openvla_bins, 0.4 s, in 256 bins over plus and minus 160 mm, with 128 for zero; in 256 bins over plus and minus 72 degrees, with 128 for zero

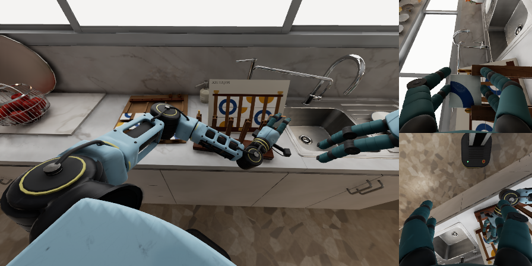R 306 60 246, 0 66 75, -85 -39 35, 112, tips 19 -66 131, 19 66 131, -19 66 131, -19 -66 131. L 324 -35 545, 72 -54 43, 3 65 76, 51, tips 18 34 131, 19 -33 131, -19 -35 131, -19 35 131. Base. Head 32 49. Camera 1531, 0 -66 -75

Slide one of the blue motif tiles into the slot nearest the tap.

128 128 128 128 128 128 255 128 128 128 128 128 128 128 128 128 128 128 128 128 130 130 128 126 129 116 128 128 128 128 128 128 128 129 128 128 127 127 128 128 128 128 128
